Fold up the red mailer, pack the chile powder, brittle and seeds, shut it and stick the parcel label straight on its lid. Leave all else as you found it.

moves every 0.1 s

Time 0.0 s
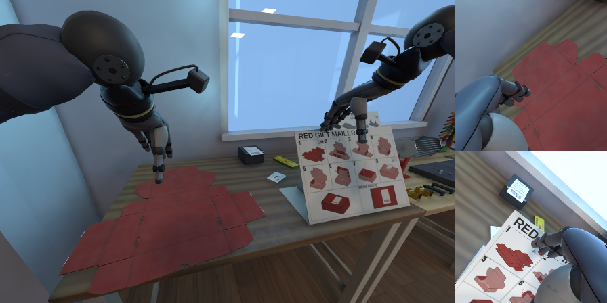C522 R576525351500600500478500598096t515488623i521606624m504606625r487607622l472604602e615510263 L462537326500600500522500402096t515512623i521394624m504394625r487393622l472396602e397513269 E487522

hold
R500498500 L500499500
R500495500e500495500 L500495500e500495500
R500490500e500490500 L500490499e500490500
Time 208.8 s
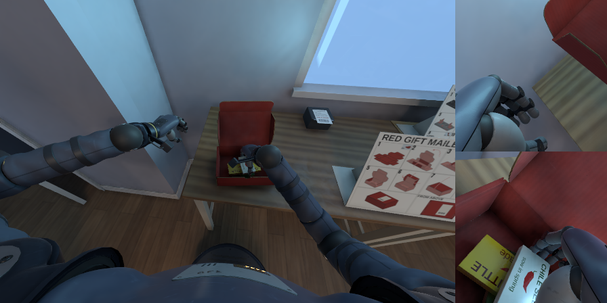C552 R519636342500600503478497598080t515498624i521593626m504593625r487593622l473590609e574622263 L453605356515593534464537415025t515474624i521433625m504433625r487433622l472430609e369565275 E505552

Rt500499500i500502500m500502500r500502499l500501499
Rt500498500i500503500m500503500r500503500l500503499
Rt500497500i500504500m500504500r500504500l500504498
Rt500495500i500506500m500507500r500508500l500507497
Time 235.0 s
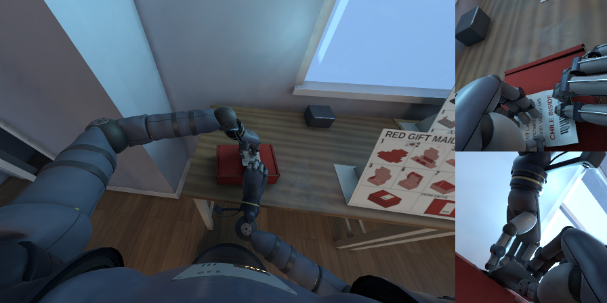C552 R523620330527534590503406535000t515538624i521551625m504553624r488551621l472550610e575628231 L518622344494600494408492462022t515471624i521434626m504434625r487435622l473432609e421569319 E505552

R500498502t500497499i500505500m500505500r500505500l500505500 L491503509
R500499501r500503500 L493503510
R500499501 L496502511
Rt500499500 L500501512i500501500e503496502
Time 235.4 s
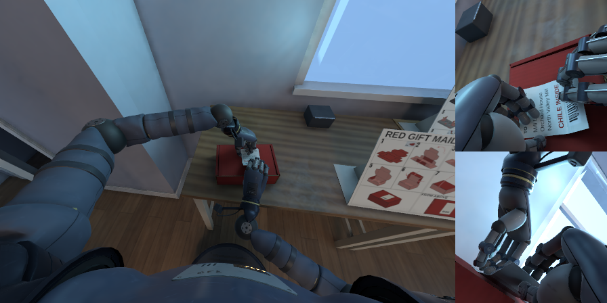C552 R523619331527534590503406535007t515535623i521556625m504558624r488555621l473555610e575628231 L516623347494600494408492462021t515471624i521434625m504435625r487435622l473432609e420569319 E505552

L505501509
L509502506
L512501503i500498500m500499501
L513501501
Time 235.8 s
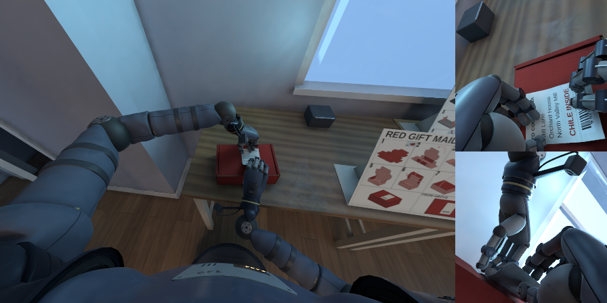C552 R523619331527534590503406535008t515534623i521556625m504558624r488555621l472555610e575629231 L519622350494600494408492462019t515471624i521437625m504436624r487435622l473432609e424568320 E505552

L513501500m500498502
L512501499m500497502
L509501495i500498501m500496502
Rt500500501 L505502491
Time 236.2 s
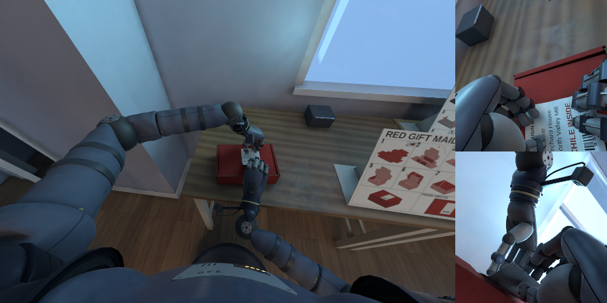C552 R523619331527534590503406535008t515534623i521556625m504558624r488555621l472555610e575629231 L524622349494600494408492462020t515471624i521434625m504437625r487435622l473432609e428568321 E505552

L501502488m500495501
L497502488
Rt499501500 L494502489i500501500
L492502491
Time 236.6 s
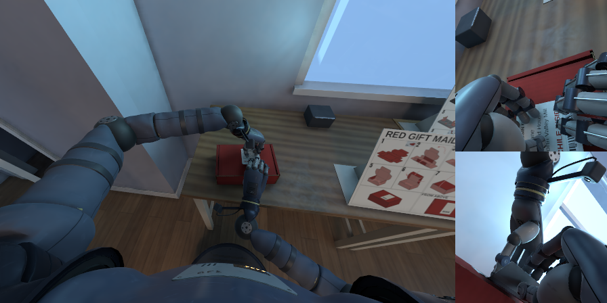C552 R523619331527534590503406535008t515534624i521556625m504558624r488555621l472555610e575629231 L523622345494600494408492462023t515471624i521434626m504433625r487435622l473432609e426569320 E505552

L491502492
L492502494m501500501
Rt499501499 L495502496i500501499
Lm500501500
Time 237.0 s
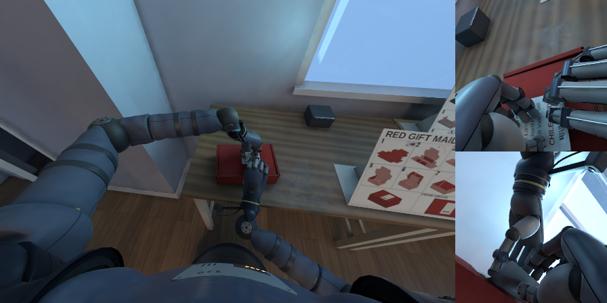C552 R523619331527534590503406535008t515534624i521556625m504558624r488555621l472555610e575629231 L520622342494600494408492462022t515471624i521435626m504432626r487435622l473432609e423569319 E505552

Lm500502500
Rt499502499
Lm500502500
hold
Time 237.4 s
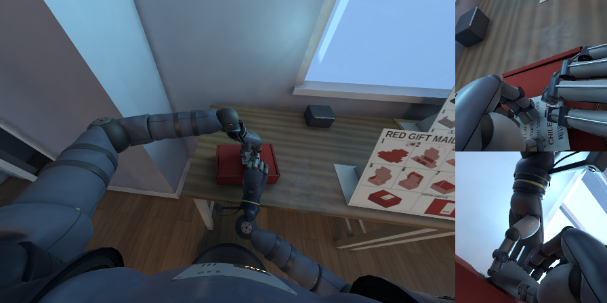C552 R523619331527534590503406535008t515534623i521556625m504558624r488555621l472555610e575628231 L520622342494600494408492462021t515471624i521435625m504434625r487435622l473432609e422569319 E505552

hold
Rt499502499
hold
hold
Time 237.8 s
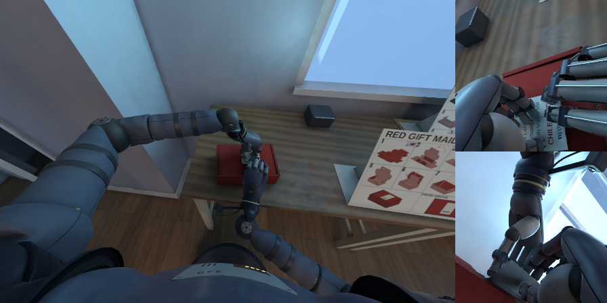C552 R523619331527534590503406535007t514536623i521556625m504558624r488555621l472555610e575629231 L520622342494600494408492462021t515471624i521435625m504435625r487435622l473432609e422569319 E505552

R500500498t500500501i500504500m500501500r500505500l500506500
R500500496t501498502m500502501 Lm499501500
R500500495l500506500
R500501496t501498501r500502500l500503500
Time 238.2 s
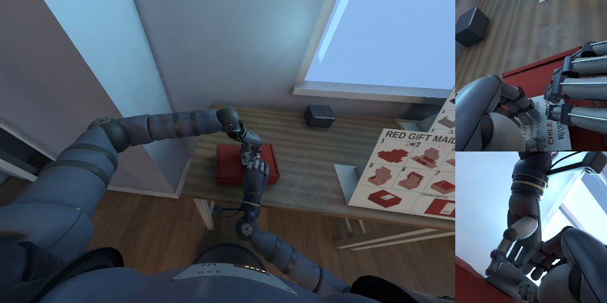C552 R523619330527534590503406535010t515534624i521560625m504560625r488560621l473561610e576628230 L520622342494600494408492462021t515471624i521435625m504435625r487435622l473432609e422569319 E505552

hold
Lm500499500
hold
Li500499501
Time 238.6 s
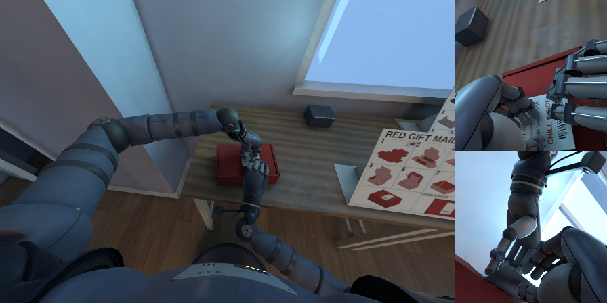C552 R523619329527534590503406535012t515534624i521560625m504560625r488561621l473562610e576628230 L520623342494600494408492462021t515471624i521435625m503435625r487435622l473432609e422569319 E505552

Lm501499501
R500499497
R500499493
R500499491
